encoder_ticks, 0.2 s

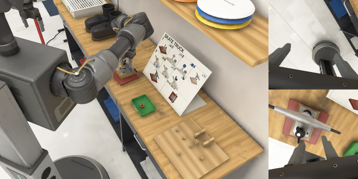R joints 98 14 -121 76 -63 15 -26, 604 -173 125, 0 0 -100, -1 -100 0, 42. L joints 122 47 -116 102 -84 21 142, 509 375 305, 0 0 -100, 0 -100 0, 110. Torso joints 756. Base. Camera -386 -661 1024, 64 28 -71, 40 -92 -1
3168,2203,669,2911,1327,2213,1753,42,3438,2578,724,3208,1097,2283,3658,110,756,0,0,2048

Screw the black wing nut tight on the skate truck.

3161,2152,658,2835,1326,2254,1708,43,3438,2578,724,3208,1097,2283,3657,110,756,0,0,2048
